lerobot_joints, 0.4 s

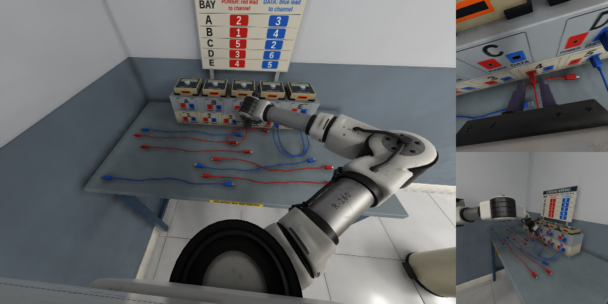R joints 59 103 -98 112 -120 58 69, 844 -37 76, 66 -3 -75, -4 -100 1, 28. Torso joints 607. Base. Head 5 50. Camera 247 7 544, 64 6 -76, 9 -100 0
{"j1.pos": 59.3, "j2.pos": 102.8, "j3.pos": -97.5, "j4.pos": 112.5, "j5.pos": -119.5, "j6.pos": 57.8, "j7.pos": 68.5, "grip.pos": 25, "t1.pos": 606.7, "forward.pos": 0.0, "left.pos": 0.0, "turn_left.pos": 0.0, "pan.pos": 5.0, "tilt.pos": 49.9}

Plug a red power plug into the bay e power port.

{"j1.pos": 56.0, "j2.pos": 105.7, "j3.pos": -95.4, "j4.pos": 115.6, "j5.pos": -119.4, "j6.pos": 71.3, "j7.pos": 85.4, "grip.pos": 25, "t1.pos": 606.6, "forward.pos": 0.0, "left.pos": 0.0, "turn_left.pos": 0.0, "pan.pos": 5.0, "tilt.pos": 49.9}
